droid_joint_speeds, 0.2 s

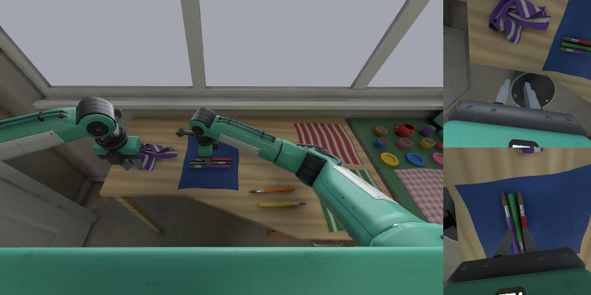R joints 55 7 -70 87 53 -101 -21, 545 57 789, 1 -1 -100, 100 1 1, 25. L joints 78 66 -86 130 82 -88 64, 430 283 911, 0 0 -100, 0 -100 0, 30. Torso joints 612. Base. Head 0 52. Camera 130 2 1396, 61 0 -79, 0 -100 0

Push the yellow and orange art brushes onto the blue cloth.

[-0.02, 0.12, 0.05, 0.21, 0.04, -0.06, 0.05, 0.69, 0.00, 0.00, 0.00, 0.00, 0.00, 0.00, 0.00, 0.72, 0.000, 0.000, 0.000, 0.00, 0.00, 0.00]
